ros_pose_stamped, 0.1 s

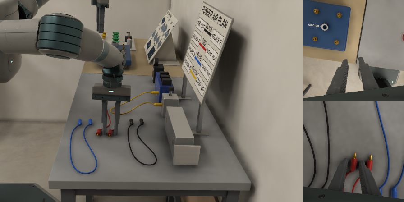R 511 -268 13, -1 -12 -99, -100 8 0, 28. L 438 437 227, 0 0 -100, 30 -96 0, 28. Base. Camera 519 -1403 604, 11 92 -38, 99 -8 7
right_pose: {position: {x: 0.5108, y: -0.2683, z: 0.0134}, orientation: {x: 0.676, y: -0.734, z: 0.039, w: 0.043}}
right_gripper: {position: 0.0283}
left_pose: {position: {x: 0.4380, y: 0.4373, z: 0.2270}, orientation: {x: -0.989, y: -0.149, z: 0.002, w: 0.001}}
left_gripper: {position: 0.0276}
base: {forward: 0.0000, left: 0.0000, turn_left: 0.000}

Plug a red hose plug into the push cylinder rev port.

right_pose: {position: {x: 0.5106, y: -0.2683, z: 0.0135}, orientation: {x: 0.678, y: -0.733, z: 0.041, w: 0.045}}
left_pose: {position: {x: 0.4377, y: 0.4373, z: 0.2272}, orientation: {x: -0.989, y: -0.149, z: 0.002, w: 0.000}}
base: {forward: 0.0002, left: 0.0000, turn_left: 0.000}
